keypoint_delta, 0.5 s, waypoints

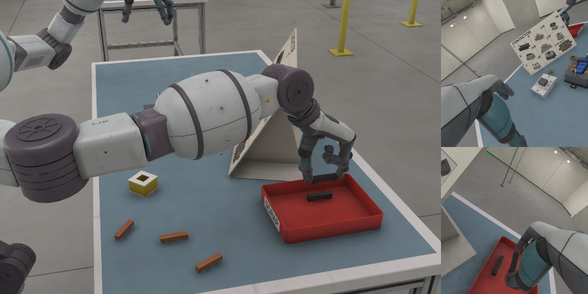R 227 587 935, -1 100 1, 97 1 23, 33, tips 21 21 153, 22 94 155, 9 56 78. L -246 437 1653, 0 100 0, -99 0 15, 119, tips 21 14 152, 30 -130 154, 6 -130 154. Base. Camera 676, 0 49 87, 100 0 0

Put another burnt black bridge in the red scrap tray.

R504514501519501504489500496t501515498i502485498m500500500 L499499500501501499501500499 B500500500
